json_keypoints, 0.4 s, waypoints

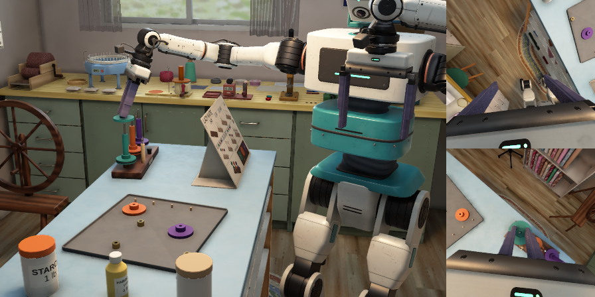R 323 -716 975, 32 -20 -93, -51 -86 0, 25. L 410 161 1101, 0 0 -100, 0 -100 0, 128. Base. Camera 1489 536 1419, -77 -55 -32, -59 81 1
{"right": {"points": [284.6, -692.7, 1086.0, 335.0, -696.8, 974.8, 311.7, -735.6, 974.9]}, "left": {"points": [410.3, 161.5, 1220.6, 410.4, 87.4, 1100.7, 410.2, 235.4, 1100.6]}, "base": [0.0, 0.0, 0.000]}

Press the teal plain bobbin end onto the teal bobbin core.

{"right": {"points": [283.0, -693.8, 1070.0, 326.9, -708.8, 958.9, 316.6, -726.0, 958.9]}, "left": {"points": [410.3, 161.0, 1220.9, 410.4, 87.0, 1100.9, 410.2, 235.0, 1100.8]}, "base": [0.0, 0.0, 0.001]}
